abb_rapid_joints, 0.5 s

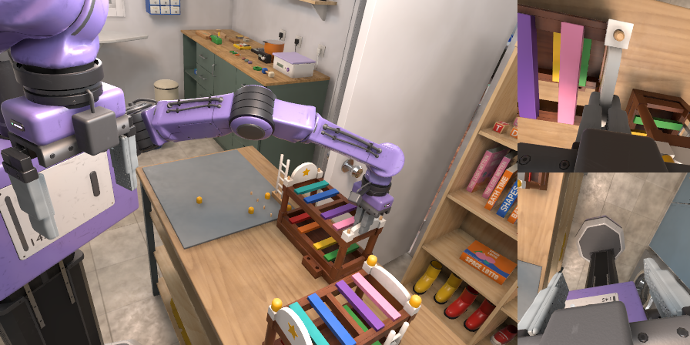R joints 153 31 75 97 97 130 -162, 348 -90 544, 0 0 -100, 0 -100 0, 94. L joints 115 7 -40 57 59 -80 44, 594 490 207, 0 0 -100, 87 -49 0, 11. Torso joints 805. Base. Camera 644 -273 793, -37 76 -54, 87 49 10
T_ROB_R: MoveAbsJ [152.7,31.3,75.0,96.7,97.3,130.4,-162.2], vmax, fine, tool0;
T_ROB_R: g_MoveTo 94.0;
T_ROB_L: MoveAbsJ [114.9,6.7,-39.8,56.6,58.8,-80.1,43.6], vmax, fine, tool0;
T_ROB_L: g_MoveTo 10.7;
Set_torso [804.9];
Set_base [0.0,0.0,0.0];

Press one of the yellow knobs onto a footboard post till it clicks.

T_ROB_L: MoveAbsJ [115.2,6.7,-39.8,56.5,58.7,-80.5,43.9], vmax, fine, tool0;
T_ROB_L: g_MoveTo 24.7;
Set_base [-0.1,0.0,0.0];
